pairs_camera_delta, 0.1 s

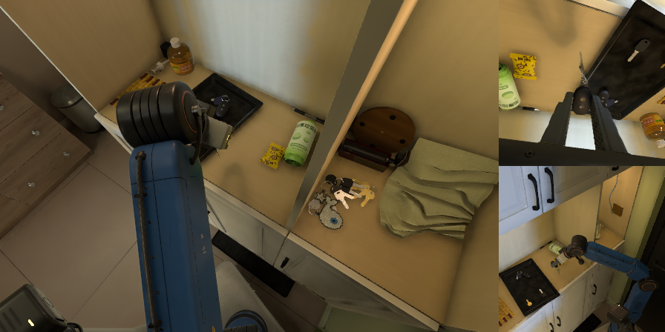R -77 -90 594, 15 -9 98, -91 -39 11, 28. Camera 636, -5 -46 -88

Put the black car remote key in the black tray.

position x=-18 y=-32 z=+40 rotation rx=-1.9 ry=-1.9 rz=-6.3 grip=-6
